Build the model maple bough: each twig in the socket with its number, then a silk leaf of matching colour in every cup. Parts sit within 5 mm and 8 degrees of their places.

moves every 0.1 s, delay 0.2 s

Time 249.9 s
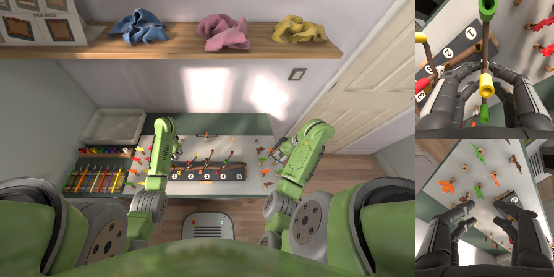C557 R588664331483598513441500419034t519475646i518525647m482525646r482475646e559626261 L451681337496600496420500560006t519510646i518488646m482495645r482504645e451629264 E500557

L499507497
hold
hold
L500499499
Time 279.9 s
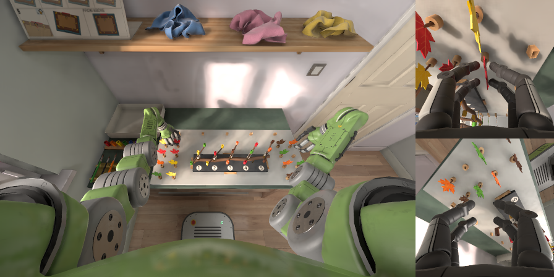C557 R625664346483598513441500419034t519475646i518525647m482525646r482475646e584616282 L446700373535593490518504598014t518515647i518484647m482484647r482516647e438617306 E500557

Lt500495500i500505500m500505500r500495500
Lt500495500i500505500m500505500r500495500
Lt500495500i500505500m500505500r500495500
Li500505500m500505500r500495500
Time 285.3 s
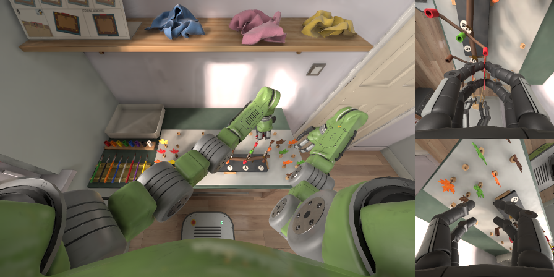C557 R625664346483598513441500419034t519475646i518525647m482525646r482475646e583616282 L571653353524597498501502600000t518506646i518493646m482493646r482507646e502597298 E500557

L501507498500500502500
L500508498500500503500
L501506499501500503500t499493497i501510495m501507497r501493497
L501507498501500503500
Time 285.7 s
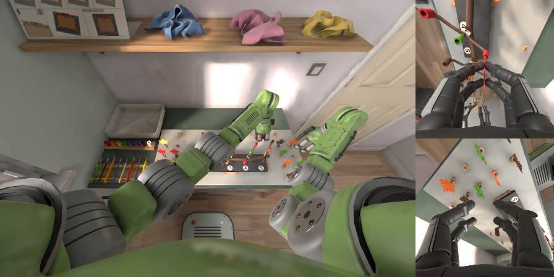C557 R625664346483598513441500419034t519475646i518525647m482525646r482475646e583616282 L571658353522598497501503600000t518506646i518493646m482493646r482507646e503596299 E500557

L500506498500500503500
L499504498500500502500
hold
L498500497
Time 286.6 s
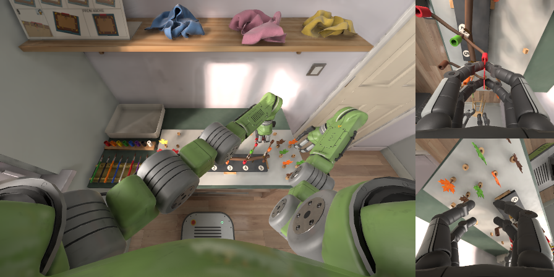C557 R625664346483598513441500419034t519475646i518525647m482525646r482475646e583616282 L572661353517598497501503600000t518505646i518493646m482493646r482507646e507587301 E500557

L496498496
hold
hold
hold
Lt500497499i500505498m500504499r500496499
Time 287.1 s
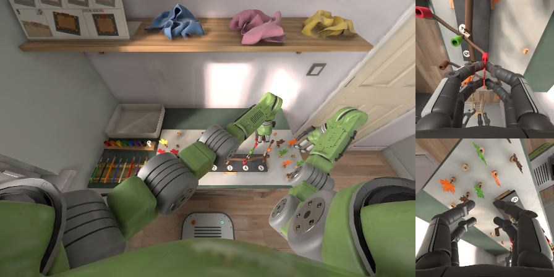C557 R625664346483598513441500419034t519475646i518525647m482525646r482475646e583616282 L572661353517598497501503600000t518505646i518493646m482493646r482507646e506589300 E500557

Lt501500500i500501500m500501500r500499500
Lt500501500i500499500m500499500r500501500
Lt500502500i500498500m500498500r500502500
Lt500502499i500498499m500498499r500502499
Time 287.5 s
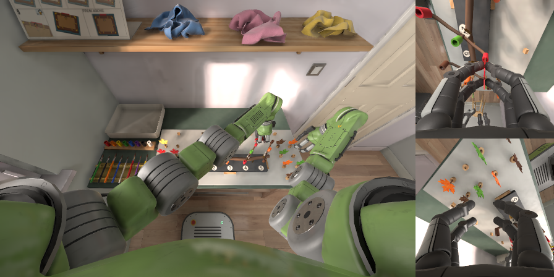C557 R625664346483598513441500419034t519475646i518525647m482525646r482475646e583616282 L572661353517598497501503600000t518506647i518492647m482493646r482507647e506589300 E500557

Lt500503500i500497500m500497500r500503500
Lt500509500i500492500m500491500r500509500
Lt500513500i500488500m500488500r500512500
Li500490500m500490500r500510500
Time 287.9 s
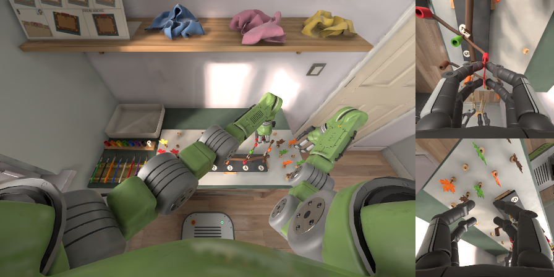C557 R625664346483598513441500419034t519475646i518525647m482525646r482475646e583616282 L572661353517598497501503600004t518509646i518489646m482490646r482510646e506589300 E500557

hold
hold
hold
L498494498
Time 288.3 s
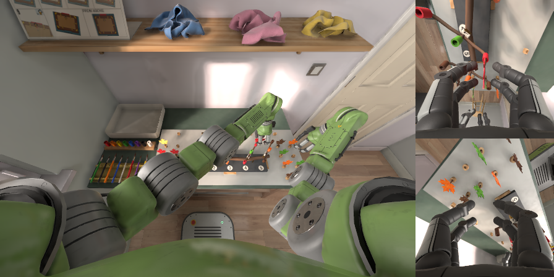C557 R625664346483598513441500419034t519475646i518525647m482525646r482475646e583616282 L572661353517598497501503600027t518521646i518479646m482479646r482521646e506589300 E500557

L498487498
L496479498
L494472497
L484471498500501500500
L470475498500501499500
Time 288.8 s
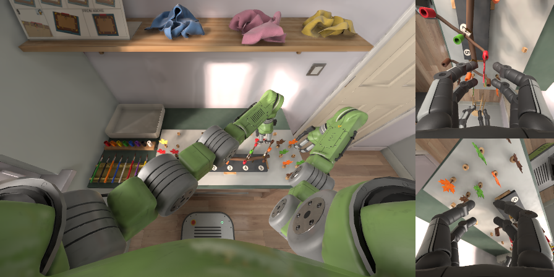C557 R625664346483598513441500419034t519475646i518525647m482525646r482475646e583616282 L572657353517598497501502600027t518522646i518478646m482479646r482521646e506590300 E500557

L456485498499502499500
L447494498499502498500
L442501499499503498500
L441507499499503498500
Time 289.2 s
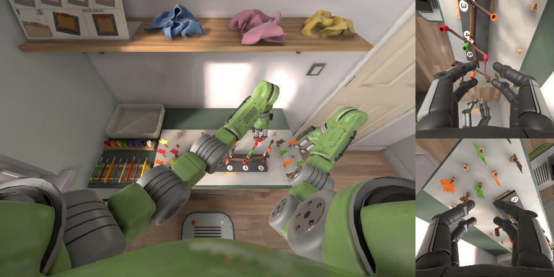C557 R624664346483598513441500419034t519475646i518525647m482525646r482475646e583616282 L562647353519598497502502600027t518522646i518478646m482479646r482521646e498599298 E500557

L443510499499503497500
L443512499499504497500
L444514499499504497500
L444515499499504497500
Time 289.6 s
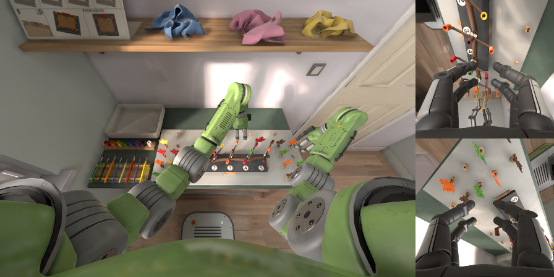C557 R625664346483598513441500419034t519475646i518525647m482525646r482475646e584616282 L539649353523597496506502600027t518522646i518478646m482479646r482521646e483611294 E500557

L444517499499504497500
L444517500499504497500
L445518499499503496500
L446518500499503496500
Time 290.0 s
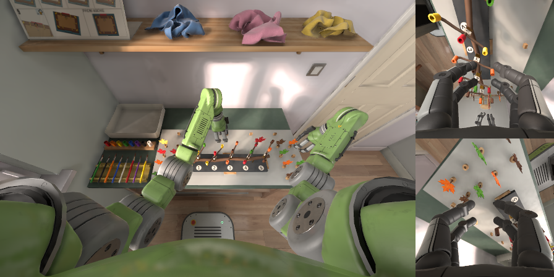C557 R625664346483598513441500419034t519475646i518525647m482525646r482475646e584616282 L517655353528596494511503599027t518522646i518478646m482479646r482521646e469619289 E500557

L446520499500504497500
L447520499500504497500
L447521499500503496500
L447522500500503496500
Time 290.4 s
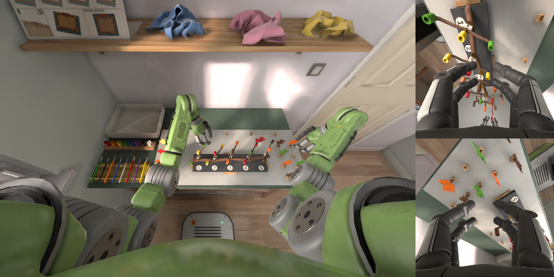C557 R625664346483598513441500419034t519475646i518525647m482525646r482475646e584616282 L495662353533594492516503599027t518522646i518478646m482479646r482521646e458624285 E500557

L448523500500503497500
L448524499500503497500
L449525499500503497500
L450527499500503498500
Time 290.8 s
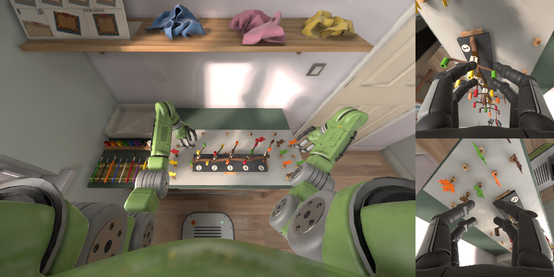C557 R625664346483598513441500419034t519475646i518525647m482525646r482475646e584616282 L474672353538592490521502598027t518522646i518478646m482479646r482521646e450626283 E500557

L454529499500502498500
L458532499501501498500
L469532499501501499500
L483531499
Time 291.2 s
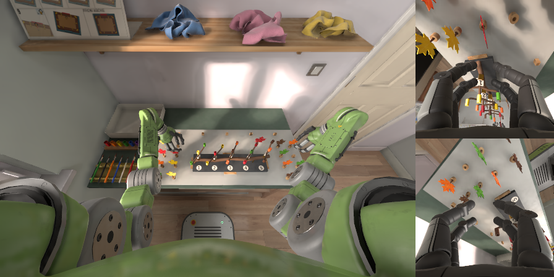C557 R625664346483598513441500419034t519475646i518525647m482525646r482475646e584616282 L454683353542590488525501597027t518522646i518478646m482479646r482521646e442627284 E500557

L494526499
L498521499
L499512499
L500505499
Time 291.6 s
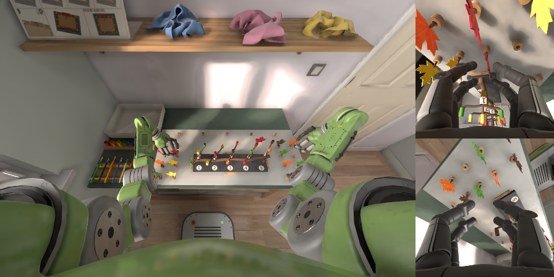C557 R625664346483598513441500419034t519475646i518525647m482525646r482475646e584616282 L445696353543589488526500596027t518522646i518478646m482479646r482521646e438628287 E500557

hold
hold
hold
hold
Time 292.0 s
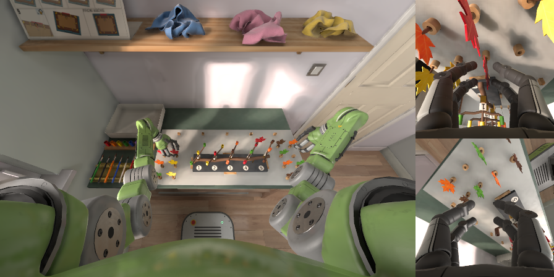C557 R625664346483598513441500419034t519475646i518525647m482525646r482475646e584616282 L445699353543590488526500597027t518522646i518478646m482479646r482521646e438629287 E500557

hold
L501500500
hold
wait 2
R499500499 L500500499
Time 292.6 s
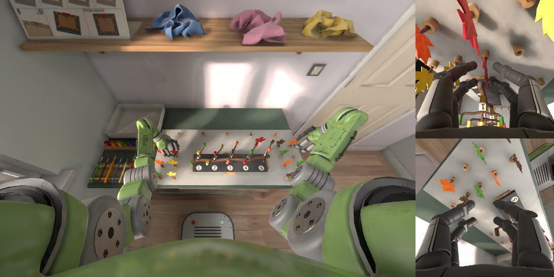C557 R625664346483598513441500419034t519475646i518525647m482525646r482475646e584616282 L446699353542590488526500597027t518522646i518478646m482479646r482521646e438629287 E500557

R499501499e501503501 L500501499e499501503
Re501505502 Le499506502
Re502508502 Le500511501
Re502508503 L499499499e499513501
Re502507503 Le499511501
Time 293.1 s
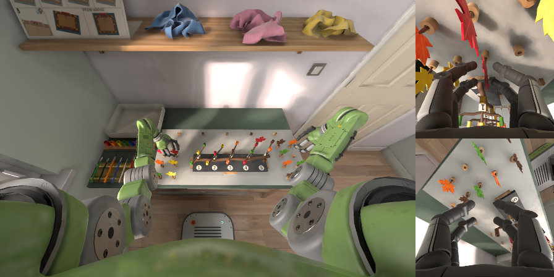C557 R625663346483598513441500419034t519475646i518525647m482525646r482475646e584616282 L446699354542590488526500597027t518522646i518478646m482479646r482521646e438629287 E500557

R500499498e502505502 L499499499e499508502
Re502504502 Le499506502
Re501503502 Le499505502
Re501502502 Le499504502
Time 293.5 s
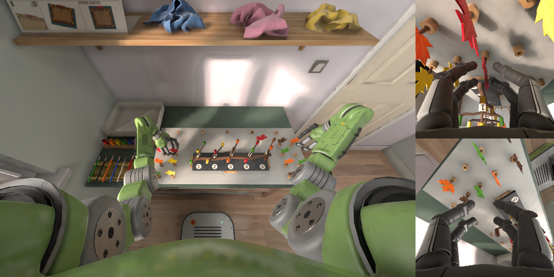C557 R625659346483598513441500419034t519475646i518525647m482525646r482475646e585614282 L446694353542590488526500597027t518522646i518478646m482479646r482521646e438629286 E500557

hold
hold
Re500500502 Le500500503
hold
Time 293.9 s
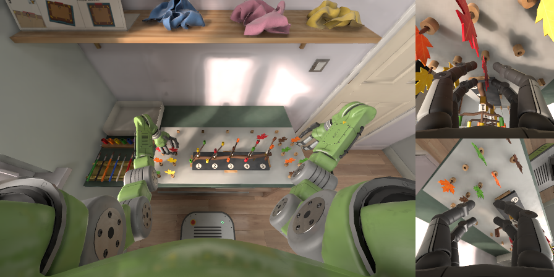C557 R625657346483598513441500419034t519475646i518525647m482525646r482475646e585614283 L446692353542590488526500597027t518522646i518478646m482479646r482521646e438629286 E500557

hold
R499499499 L500501499t501499500i500501500m500501500r500499500
L501502499t501496500i500504500m500504500r500496500
L501502499
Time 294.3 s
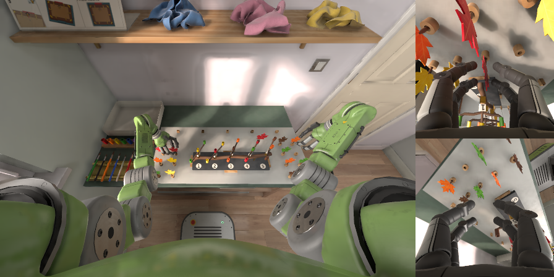C557 R625657346483598513441500419034t519475646i518525647m482525646r482475646e585614283 L446692353542590488526500597027t518522646i518478646m482479646r482521646e439629286 E500557

Lt500496500i500504500m500504500r500496500
Lt500496500i500504500m500504500r500496500
Lt500496500i500504500m500504500r500496500
Lt500496500i500504500m500504500r500496500
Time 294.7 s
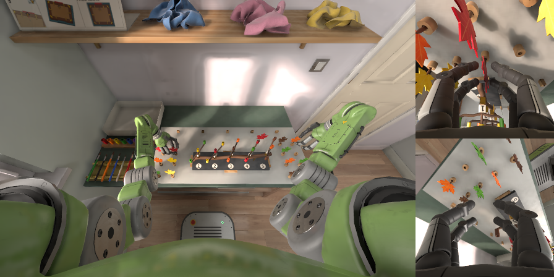C557 R625657346483598513441500419034t519475646i518525647m482525646r482475646e585614283 L446693353542590488526500597020t519518646i518482646m482482646r482518646e439629286 E500557

Lt500496500i500504500m500504500r500496500
Lt500496500i500504500m500504500r500496500
Lt500496500i500504500m500504500r500496500
Lt500496500i500504500m500504500r500496500
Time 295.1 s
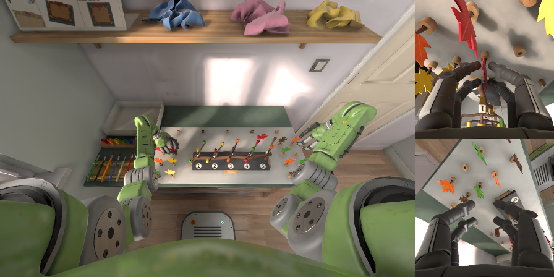C557 R625657346483598513441500419034t519475646i518525647m482525646r482475646e585614283 L446693353542590488526500597010t519513646i518486646m482487646r482513646e439629286 E500557

Lt500496500i500504500m500504500r500496500
Lt500496500i500504500m500504500r500496500
L500498499t500496500i500504500m500504500r500496500
L500493499t499500500i500501500m500501500r500499500
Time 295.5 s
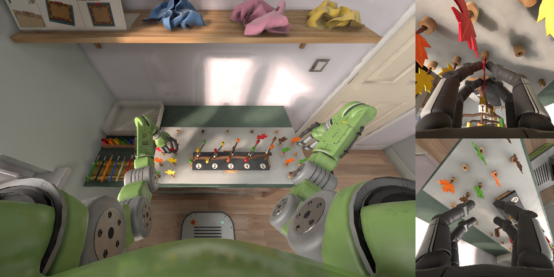C557 R625657346483598513441500419034t519475646i518525647m482525646r482475646e585614283 L446693353542590488526500597001t519508646i518491646m482491646r482509646e439629286 E500557

L500487499t500497498i500506497m500506497r500494497
L499482499t500494497i500511495m500510495r500490495
L501478499i500510495
L508470499i500508496m500508496
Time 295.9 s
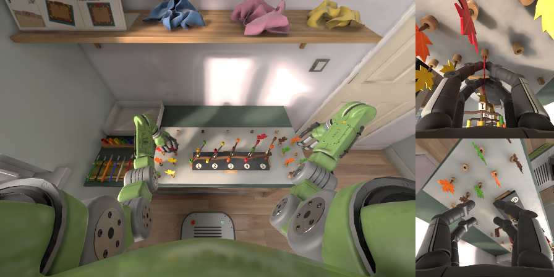C557 R625657346483598513441500419034t519475646i518525647m482525646r482475646e585614283 L446690354542590489526500597000t518507646i518492647m482493647r482507647e439629286 E500557

L517465499500499500500
L528463499500498500500
L539464499499497501500r500492496
L546467498499497501500
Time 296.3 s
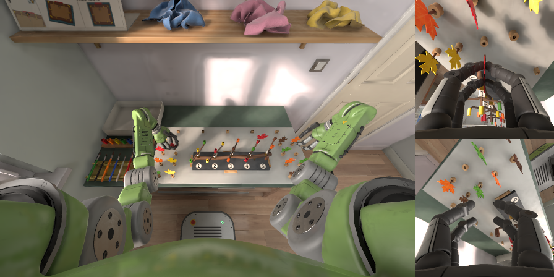C557 R625657346483598513441500419034t519475646i518525647m482525646r482475646e585614283 L450679354542590489525500597000t519506646i518493646m482493646r482506646e440627285 E500557

L549470497500497501500
L550473495500497501500
L550475493500496501500
L551477491500496500500
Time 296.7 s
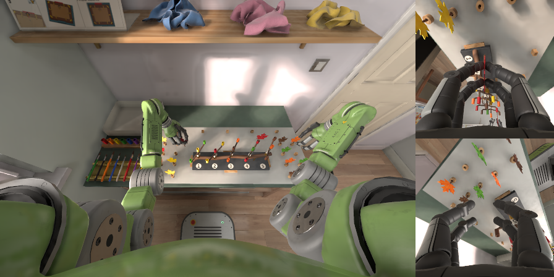C557 R625657346483598513441500419034t519475646i518525647m482525646r482475646e585614283 L467665353541591491521500598000t519506646i518493646m482493646r482506646e447625284 E500557

L551479489500496500500
L551480487500496501500
L551480486500496501500
L551481484500496501500
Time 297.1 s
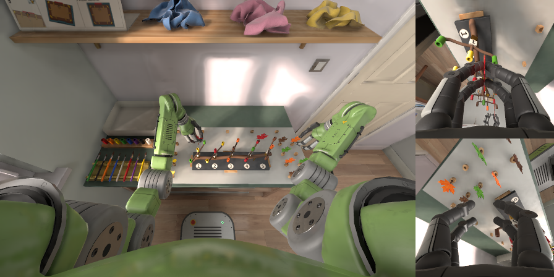C557 R625657346483598513441500419034t519475646i518525647m482525646r482475646e585614283 L489656350539592493515501599000t519506646i518493646m482493646r482506646e455625282 E500557

L551483483500496501500
L551484480500496501500
L550485478500496500500
L549486476500496500500
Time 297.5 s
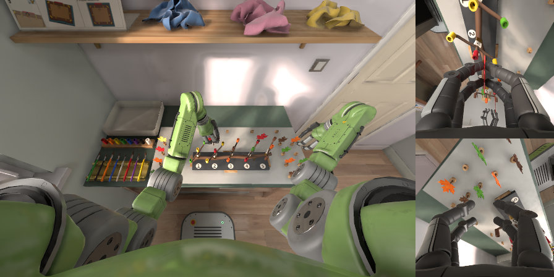C557 R625657346483598513441500419034t519475646i518525647m482525646r482475646e584614283 L510649344537593496509501600000t519506646i518493646m482493646r482506646e463624282 E500557

L549488475501497500500
L548490474501497500500
L545492474500498500500
L537496476500498500500
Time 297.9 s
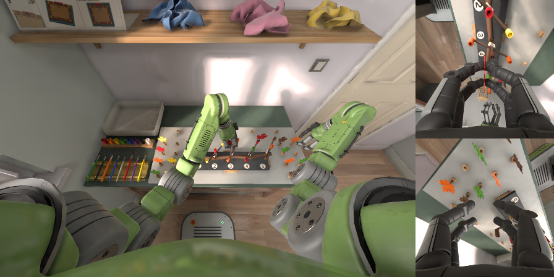C557 R625657346483598513441500419034t519475646i518525647m482525646r482475646e584614283 L532643335536593498504500600000t519506646i518493646m482493646r482506646e473624280 E500557

L529501480
L517506488500499500500
L506510494
L500508498
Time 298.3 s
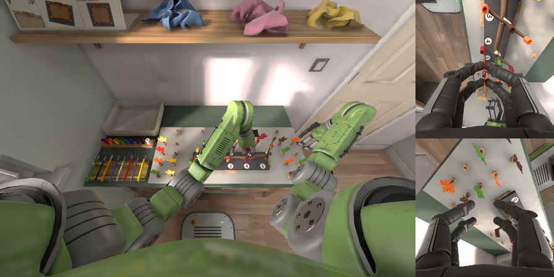C557 R625657346483598513441500419034t519475646i518525647m482525646r482475646e584614283 L548642326535594500501500600000t519506646i518493646m482493646r482506646e481624278 E500557

hold
hold
hold
hold
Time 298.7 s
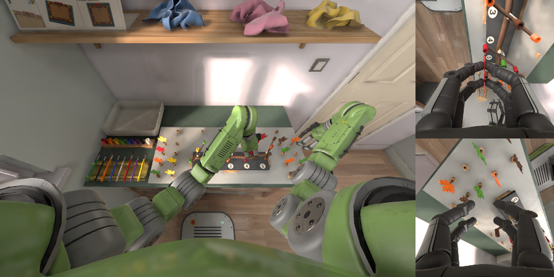C557 R625657346483598513441500419034t519475646i518525647m482525646r482475646e584614283 L550645325535594499500500600000t519506646i518493646m482493646r482506646e481625277 E500557

hold
L498498499
L498497499
L498497499
hold
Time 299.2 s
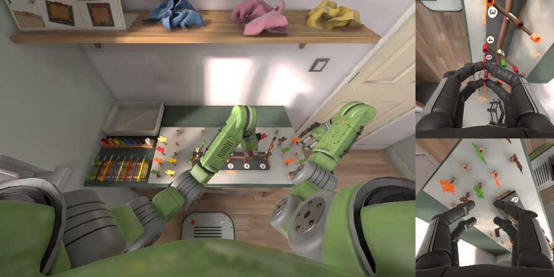C557 R625657346483598513441500419034t519475646i518525647m482525646r482475646e584614283 L550645325535594500501500600000t519506646i518493646m482493646r482506646e481625277 E500557

hold
L499503499
L500506499
L500508499
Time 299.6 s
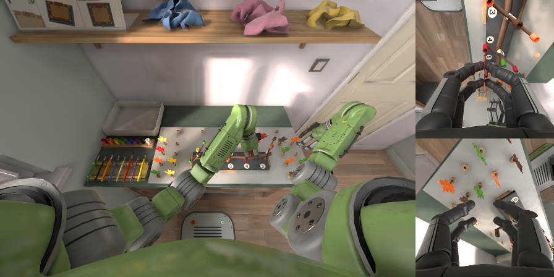C557 R625657346483598513441500419034t519475646i518525647m482525646r482475646e584614283 L550644325535594500501500600000t519506646i518493646m482493646r482506646e481625277 E500557

L500507500500500500500
L499508500
L498508499500500499500
L497508498500500498500
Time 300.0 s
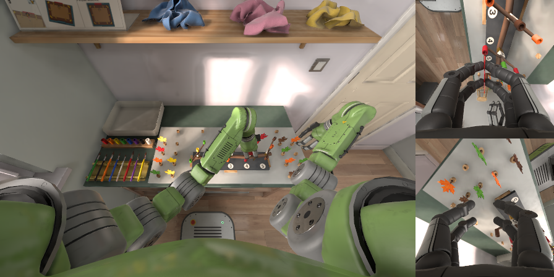C557 R625657346483598513441500419034t519475646i518525647m482525646r482475646e584614283 L550648325535594499500500600000t519506646i518493646m482493646r482506646e481626277 E500557

L496508499500500497500
L496507499500500496500
L496507499500500496500
L497507499500500497500
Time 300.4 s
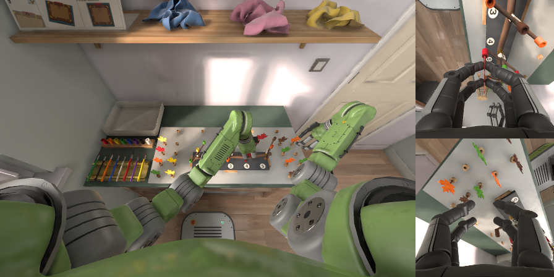C557 R625657346483598513441500419034t519475646i518525647m482525646r482475646e584614283 L550651325538593499501501600000t519506646i518493646m482493646r482506646e479628276 E500557

L497505500
L498503499500500499500
hold
hold
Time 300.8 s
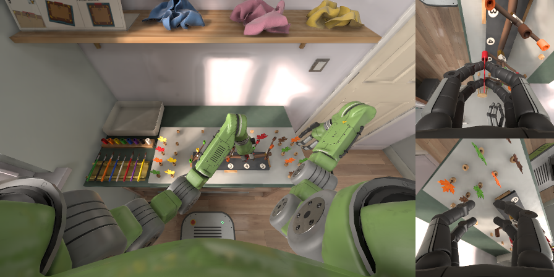C557 R625657346483598513441500419034t519475646i518525647m482525646r482475646e584614283 L549654325541591499501501600000t519506646i518493646m482493646r482506646e477631274 E500557

hold
Lt500497498i500504498m500504498r500496498
Lt500499500i500501500m500501500r500499500
Lt500501500i500499500m500499500r500501500
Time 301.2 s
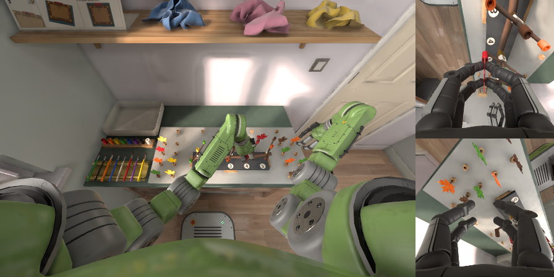C557 R625657346483598513441500419034t519475646i518525647m482525646r482475646e584614283 L549654325541591499501501600000t519506646i518493646m482493646r482506646e476631274 E500557

Lt500502500i500498500m500498500r500502500
Lt500503500i500498500m500498500r500502500
Lt500503500i500497500m500497500r500503500
Lt500509500i500492500m500491500r500509500
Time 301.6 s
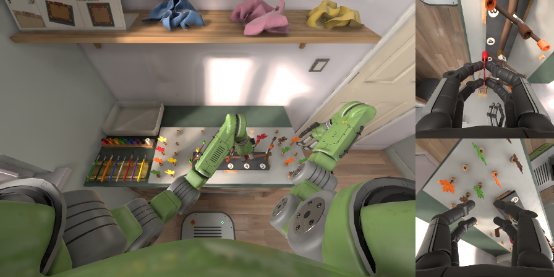C557 R625657346483598513441500419034t519475646i518525647m482525646r482475646e584614283 L549654325541591499501501600001t519508646i518491646m482492646r482508646e476631274 E500557

Lt500512500i500489500m500488500r500512500
hold
hold
hold
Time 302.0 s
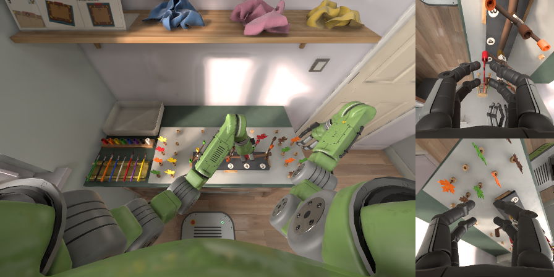C557 R625657346483598513441500419034t519475646i518525647m482525646r482475646e584614283 L549654325541591499501501600019t519518646i518483646m482483646r482517646e477631274 E500557

hold
L499495499
L499489499
L498479499
L496469500
